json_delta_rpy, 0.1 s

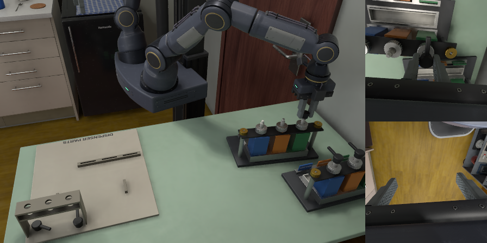R 250 -279 305, 0 0 -100, 0 100 0, 110. L -218 672 175, 0 1 -100, -94 33 0, 24. Base. Camera 510 1196 775, -37 -69 -62, -88 47 1

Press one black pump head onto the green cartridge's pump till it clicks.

{"right": {"position": {"x": 0.2, "y": -0.5, "z": -0.2}}, "left": {"position": {"x": -0.7, "y": 0.3, "z": -2.4}, "grip": 0.00}}
